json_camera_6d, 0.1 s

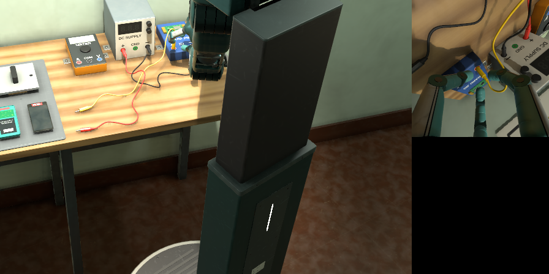R -80 -303 2063, -55 20 81, -55 -82 -17, 32, tips 0 -24 151, 21 12 152, -21 12 152. Base. Camera 1311, 8 -71 -70
{"arm": {"position": [-0.080, -0.303, 2.063], "rotation": [-0.631, 0.539, -0.558, -0.547, -0.819, -0.172], "gripper": 0.032, "thumb": [0.000, -0.024, 0.151], "index": [0.021, 0.012, 0.152], "middle": [-0.021, 0.012, 0.152]}, "base": [0.000, 0.000, 0.000]}

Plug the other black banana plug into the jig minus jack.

{"arm": {"position": [-0.067, -0.304, 2.046], "rotation": [-0.506, 0.683, -0.527, -0.744, -0.654, -0.133], "gripper": 0.035, "thumb": [0.000, -0.026, 0.153], "index": [0.022, 0.013, 0.152], "middle": [-0.022, 0.013, 0.152]}, "base": [0.000, 0.000, 0.000]}
